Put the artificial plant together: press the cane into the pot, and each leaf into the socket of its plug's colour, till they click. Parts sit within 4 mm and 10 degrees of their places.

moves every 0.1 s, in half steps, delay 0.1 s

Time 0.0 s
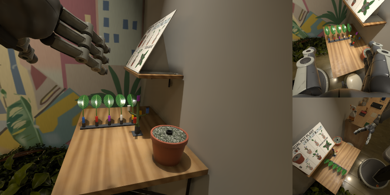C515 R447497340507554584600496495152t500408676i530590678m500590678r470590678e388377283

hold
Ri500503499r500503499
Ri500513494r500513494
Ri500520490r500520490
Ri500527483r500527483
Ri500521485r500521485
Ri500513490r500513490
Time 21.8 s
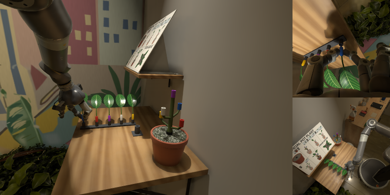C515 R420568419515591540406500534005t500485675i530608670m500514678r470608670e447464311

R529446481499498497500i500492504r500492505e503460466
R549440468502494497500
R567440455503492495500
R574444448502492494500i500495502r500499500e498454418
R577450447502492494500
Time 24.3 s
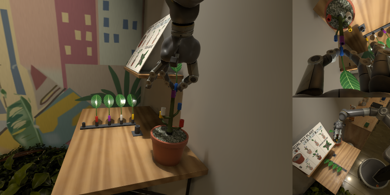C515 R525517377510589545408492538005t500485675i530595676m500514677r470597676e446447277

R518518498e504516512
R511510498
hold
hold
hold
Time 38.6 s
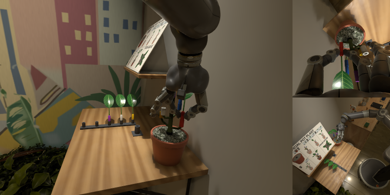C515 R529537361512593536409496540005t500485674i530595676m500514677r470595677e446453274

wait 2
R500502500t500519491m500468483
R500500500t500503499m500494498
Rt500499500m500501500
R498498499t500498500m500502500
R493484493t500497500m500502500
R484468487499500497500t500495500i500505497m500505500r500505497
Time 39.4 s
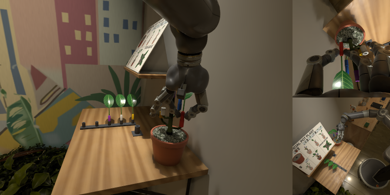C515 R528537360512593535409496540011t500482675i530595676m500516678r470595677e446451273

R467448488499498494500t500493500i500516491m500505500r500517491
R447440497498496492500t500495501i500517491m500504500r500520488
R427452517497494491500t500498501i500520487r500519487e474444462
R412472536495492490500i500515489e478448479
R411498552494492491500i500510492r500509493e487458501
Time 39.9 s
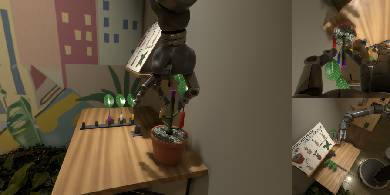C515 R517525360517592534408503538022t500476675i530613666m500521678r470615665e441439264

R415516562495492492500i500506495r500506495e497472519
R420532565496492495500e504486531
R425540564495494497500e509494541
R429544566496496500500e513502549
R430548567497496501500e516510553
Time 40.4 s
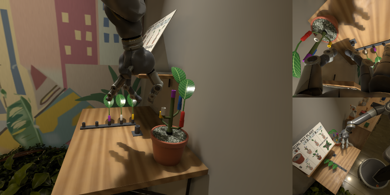C515 R492531378522593531406512531022t500476676i530624657m500522678r470624658e441432273

R433552566499494502500r500501499
R437554564498494503500
R437556564498494503500
R438556567500496504500e513534561
R438554567500496504500r500502498e512540563
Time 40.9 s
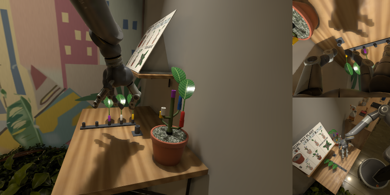C515 R475545394518594530404510527022t500476676i530624657m500522678r470623658e444437287

R439556565500494504500e509542563
R439554568501494506500e506542561
R441552569503496507500e503546562
R445550567505496508500e501548558
R452546564505494508500e499550554
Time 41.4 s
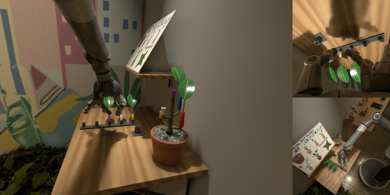C515 R458560414512594531403505523022t500476676i530624657m500522678r470623659e446449305

R468540553504494505500e497546546
R483534541e496540536
R496528528e495526526
R501520517
R502510508502500501500
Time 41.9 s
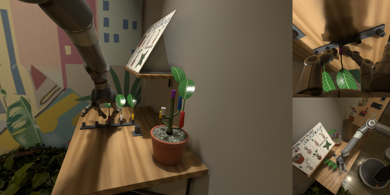C515 R450571427507594533402501519022t500476676i530624657m500522678r470623659e445460317

hold
hold
hold
hold
Rt500505500m500495500r500502498
R501498498
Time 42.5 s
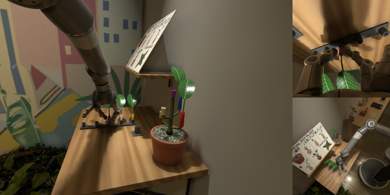C515 R451572428507594533402500520022t500476676i530624657m500522678r470623659e445461318

Rt500505500m500495500
Rt500505500m500494500
Rt500505500m500495500
Rt500501500m500499500
Rt500512495i500497503m500480491r500501499
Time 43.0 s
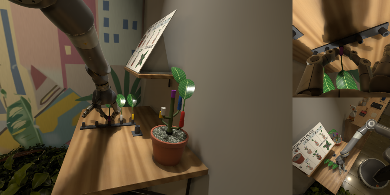C515 R451572428507594534402500519010t500482676i530624657m500516679r470622660e445461317

Rt500524488i500493506m500462478r500497502
Rt500533481i500493506m500451466r500494505
Ri500492506m500453467r500493505
R500498500t500532482i500492506m500452467r500495504
R500486500i500492506r500496503
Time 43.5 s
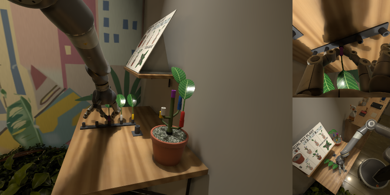C515 R451572428507594534402500519005t500485675i530617663m500514678r470613666e445461317

R501472498i500492505r500499501
R503464495i500492505
R505460489500504500500i500493504m500451466r500499500
R511450472502510501500i500492504e506466458
R521444449504516500500r500498501e507460441
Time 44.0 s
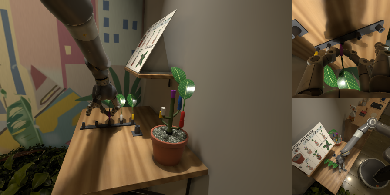C515 R451565427507594534402500521005t500485675i530605672m500514678r470608670e445456315

R527442432506518499500i500495503r500494503e505452427
R529442426504520498500i500495502e501452422
R531446422504520498500r500494503
R532448421504520498500r500494503
R536450418503520495500
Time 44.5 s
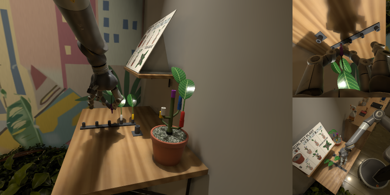C515 R459549409515592536407500538005t500485675i530595676m500514678r470602673e446443295

R538452420502520494500e481456426
R539452421502520494500r500497501e478462427
R543452423504520493500e475464432
R547454428504520493500e472464437
R552454431502520494500e472466444
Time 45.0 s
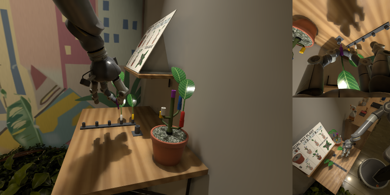C515 R470535387527589535417504555005t500485675i530595676m500514678r470595676e440430274

R558452435500520496500
R566450445501520498500
R573450457501522503500
R580450468501524506500e494494491
R586452482502524508500e506506506
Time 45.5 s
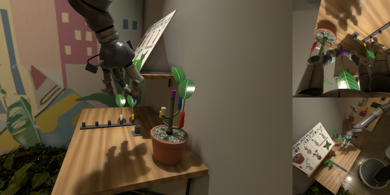C515 R488521370536588531429504571005t500485675i530595676m500514678r470595676e434422263

R590454494501522513500e513508525
R588458504501520513500e519512541
R580466509500516512500e520516546
R565476506499512509500e517516540
R550484504501508506500
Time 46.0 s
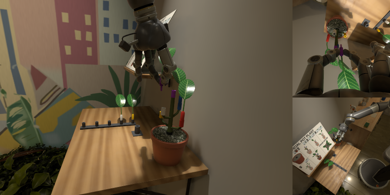C515 R511509369531592525444496583005t500485675i530595676m500514678r470595676e437426270

R537490502
R526496500500502500500
hold
R503500499
hold
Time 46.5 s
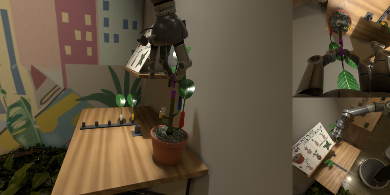C515 R520507369529593524448494585005t500485675i530595676m500514678r470595676e440429276

hold
hold
hold
R500502500
R500504500
R501506498
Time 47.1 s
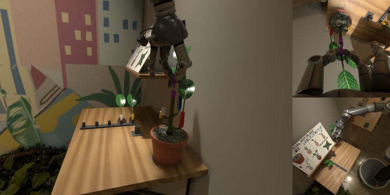C515 R520507369529592524448494585005t500485675i530595676m500514678r470595676e440428275

R501508498
R500508500
R500510500
R500510500
R500510500
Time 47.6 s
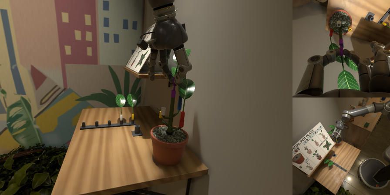C515 R520510369529592524448494585005t500485675i530595676m500514678r470595676e440429275

R500510500
R500512500
R500512500
R501510498
R501510498
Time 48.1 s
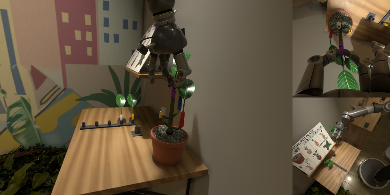C515 R520513369529593524448494585005t500485675i530595676m500514678r470595676e441431276

R500512500
R500512500
R500516500
R500520500
R500524500
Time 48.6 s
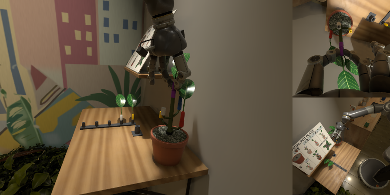C515 R520514369530592525448494585005t500486674i530595676m500514677r470595676e441431275

R500530500
R502502501500500500500
R502502501499500502500
hold
hold
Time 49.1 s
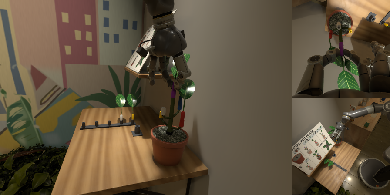C515 R520514369530592525448494585005t500485674i530595676m500514678r470595676e441431275

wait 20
R500502500t500524488m500461478
R499500502t500508496m500485494
Rt500499500m500501500
R497502501t500498500m500502500
R487508494t500498500m500503500
R470516488500498500500t500497500m500503500
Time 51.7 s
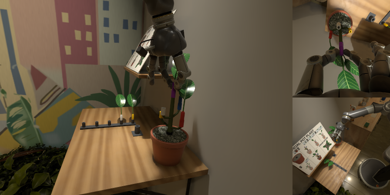C515 R520514369530592524448494585010t500483675i530595676m500516678r470595676e441431275

R449522479498494499500t500494500i500514493m500505500r500514492
R431530477497490498500t500495501i500520489r500517491e483488456
R421544489496486495500t500496501i500519488m500503500r500517490e488496464
R420556510496482495500i500515489r500514490
R430560538499482494500i500511492r500513490
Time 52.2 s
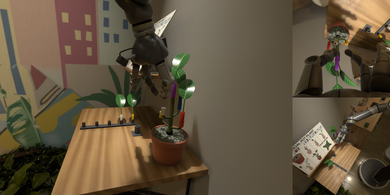C515 R505522365530592525442497581020t500477675i530613666m500521678r470611668e438428266

R441558562500484493500i500507494
R449556574503488492500i500504497e521524545
R453552579504490493500r500502498e523532548
R453550579506490494500e523534553
R453548579507492493500e520536554
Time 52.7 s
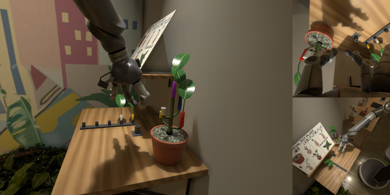C515 R489538382533590530431501573022t500477676i530625657m500522678r470624658e442433275

R452548581507492493500e519542555
R452550578507492493500e517546559
R452550578509494494500e514548559
R452550578509494494500e511552560
R453552577509494494500e509558560
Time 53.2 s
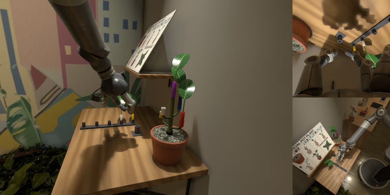C515 R474553406535585539426500567022t500476676i530625657m500522678r470624657e447447295

R456552576509494494500e505564558
R462554573506494494500
R473552568506494494500
R487544556
R502534542504498498500
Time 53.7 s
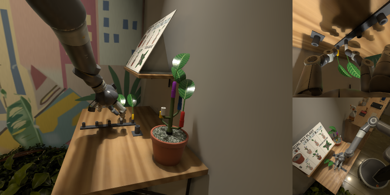C515 R464566425537581545422500563022t500476676i530625657m500522678r470624657e447460309

R510522525
R512514515
R509506508
hold
R501500498501500498500
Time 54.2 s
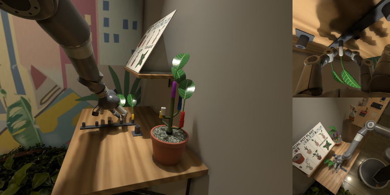C515 R465572432537580547422500562022t500476676i530625657m500522678r470624657e446466315

hold
hold
hold
Rt500504500m500496500
R501498498t500505500m500495500
Rm500495500
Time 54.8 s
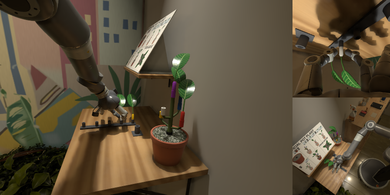C515 R465572432538580547422500562021t500477676i530625657m500521678r470624657e446466315

Rt500505500m500495500
R500500500t500505500m500495500
Rm500495500
Rt500511495i500498501m500481491r500497503
Rt500523488i500495504m500464479r500494505
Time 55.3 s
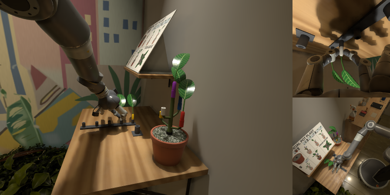C515 R465572432538580547422500562009t500483676i530625657m500516679r470624657e446466315

Rt500533481i500493506m500452466r500493506
Ri500492506m500453467r500492506
R500498500i500492506m500452467r500492506
R500486500i500492506r500492506
R501472498i500492505r500492505e502486494
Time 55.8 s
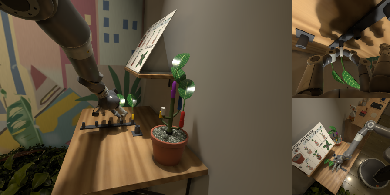C515 R465572432538580547422500562005t500485675i530615665m500514677r470615665e446466315

R500462496i500492505r500492505e502476489
R505456489498498499500i500492505r500492505e501462487
R511446469493492496500i500492505r500492505e503450469
R517442444490488493500i500492504r500492504e503434452
R523444424490486493500e499424442
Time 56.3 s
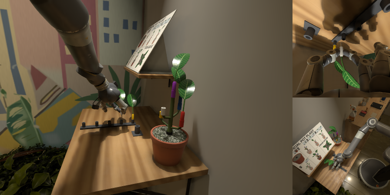C515 R467561429538580546420503560005t500485675i530603673m500514677r470602673e447458310

R525448414489484495500e495426430
R527452410489482495500i500497501r500497501e492432421
R528456409492482495500
R532456406495484497500
R534456407497486501500
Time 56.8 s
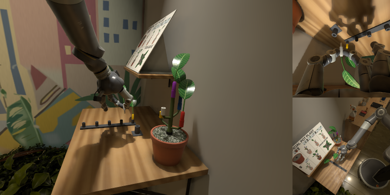C515 R473547406536582545412513546005t500485675i530595676m500514677r470595676e445438291

R539456411500486504500e472452415
R544456417503486507500
R547456428507488507500
R549458439507492507500e481506426
R555460445508494510500e490546415
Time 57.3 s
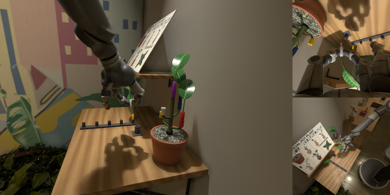C515 R484535383528582550407510535005t500485675i530595676m500514677r470595676e437426269

R564458446511494512500e494572413
R572458444511496512500e495572430
R574464448508498510500e498560456
R568474458507498507500
R555484467
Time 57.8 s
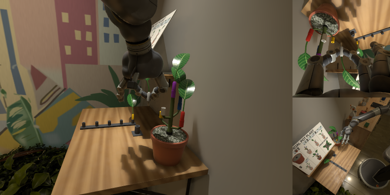C515 R502523368518580558405498531005t500485675i530595676m500514677r470595676e436441250

R542492472503500502500
R529496481
R518498488
R508498495
hold
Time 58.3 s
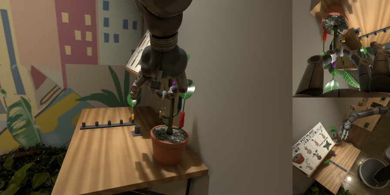C515 R512521361515578560405495530005t500485675i530595676m500514677r470595676e436447248

hold
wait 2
R500502500
R500504500
R500506500501500503500
R500506500
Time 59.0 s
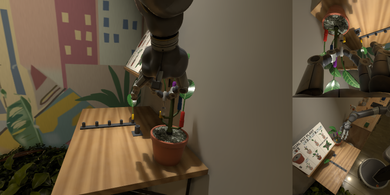C515 R512521361515579560405495531005t500485675i530595676m500514677r470595676e436447248

R500508500
R500510500
R500510500
R498510499
R498510499
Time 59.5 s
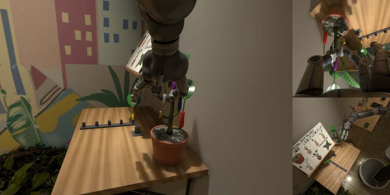C515 R512524361514579560405494531005t500485675i530595676m500514677r470595676e437449248

R500512500
R500512500
R500510500
R500510500
R500510500
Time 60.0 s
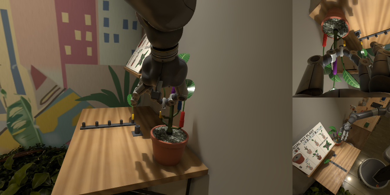C515 R512527361514579560405494531005t500485675i530595676m500514677r470595676e437450248

R500512500
R500516500
R500520500499500502500
R500524500
R500528500
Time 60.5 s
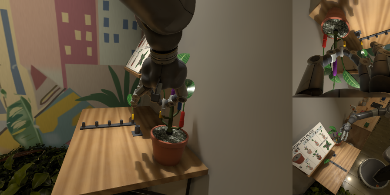C515 R512528361515578561405494531005t500486674i530595676m500514677r470595676e437451248

R500532500
R502502501499500502500
hold
hold
hold
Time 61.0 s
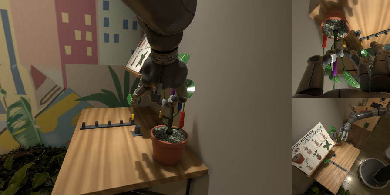C515 R512528361514578561405493531005t500486674i530595676m500514677r470595676e437451248

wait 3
R500502500t500521490m500466482
R501500498t500505498m500491497
Rt500499500m500501500
R499502497t500498500m500501500
R490510489t500497500m500502500
R477520480499504502500t500495500i500504498m500505500r500504498
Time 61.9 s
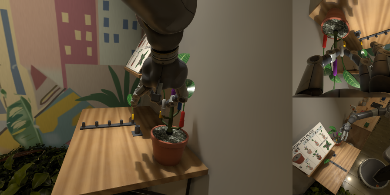C515 R512528360514578561405494531010t500483675i530595676m500517678r470595676e437451248

R459530483493514503500t500493500i500515492r500515492
R445536493489522502500t500494501i500520488r500520489
R446534513489522502500t500497501i500519488r500519488
R453530529490522501500i500515489r500515489
R458528535490522501500r500510492
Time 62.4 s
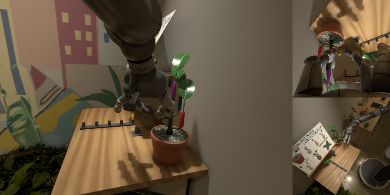C515 R501536358521582553410494544022t500476675i530614665m500522678r470614666e434440248

R463522535493520500500i500506495r500506495
R467518536493518500500e503434590
R470518535493516500500e500436600
R471518538494516498500r500501499e499452594
R468520541495518497500e503478576
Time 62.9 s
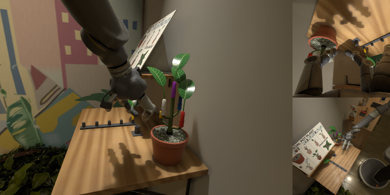C515 R491543369530586542420499561022t500476676i530624657m500522678r470624658e435419276

R468522546495520497500
R469524551495520497500
R467526562495524492500
R460532577497528491500
R456534590498532489500
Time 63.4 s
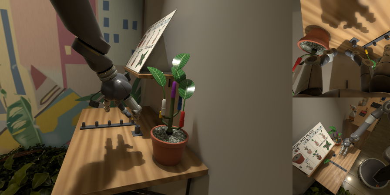C515 R483549381540586532432504574022t500476676i530624657m500522678r470624657e439422289

R458536594499534487500
R461536594500534486500
R466536593501532484500e485560633
R472534591502532482500e474562629
R480534587505532482500e465568625
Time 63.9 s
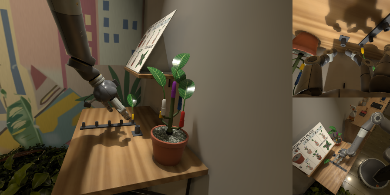C515 R473559407558580517459510590022t500476676i530624657m500522678r470624657e439436322

R487532582507530481500
R494530579509530479500
R504530572510528480500
R514528566511526479500
R524526551510524480500
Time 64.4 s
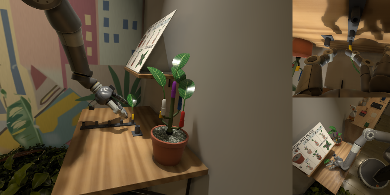C515 R471567429574568503489508599022t500476676i530624657m500522678r470624657e427455353

R529524536510518485500
R533520519509512489500
R530514505504506493500e484528514
R520510499e492510505
Re500498500
